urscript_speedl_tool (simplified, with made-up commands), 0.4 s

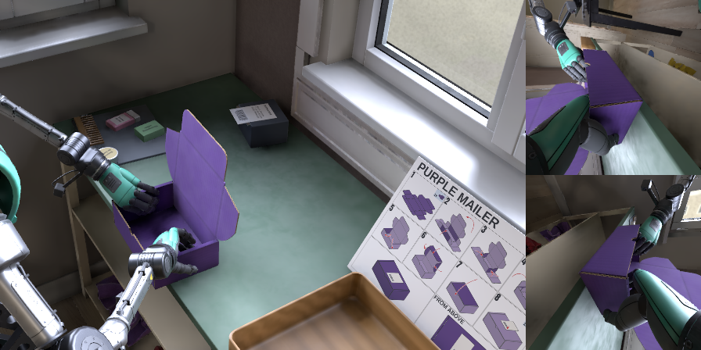R -112 1098 1063, 61 71 36, -51 1 86, 22, tips 15 28 124, 21 65 125, 4 66 126, -12 66 122, -27 68 110. L -227 1112 1260, 61 70 36, -52 1 86, 5, tips 8 -33 123, 21 -53 125, 4 -54 125, -13 -54 121, -29 -53 109. Base. Camera 1141, 3 62 78, 100 -5 0

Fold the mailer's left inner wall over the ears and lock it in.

right: speedl(in_tool([0.001, -0.003, -0.003, 0.00, 0.00, 0.00]), a=5)
right: rq_move(196)
right: set_thumb([0.000, 0.000, 0.000])
right: set_index([0.000, 0.000, 0.000])
right: set_middle([0.000, 0.000, 0.000])
right: set_ring([0.000, 0.000, 0.000])
right: set_little([0.000, 0.000, 0.000])
left: speedl(in_tool([0.000, 0.000, 0.000, 0.00, 0.00, 0.00]), a=5)
left: rq_move(255)
left: set_thumb([-0.004, 0.004, 0.000])
left: set_index([0.000, 0.000, 0.000])
left: set_middle([0.000, 0.000, 0.000])
left: set_ring([0.000, 0.000, 0.000])
left: set_little([0.001, -0.002, 0.001])
set_base([0.000, 0.000, 0.000])
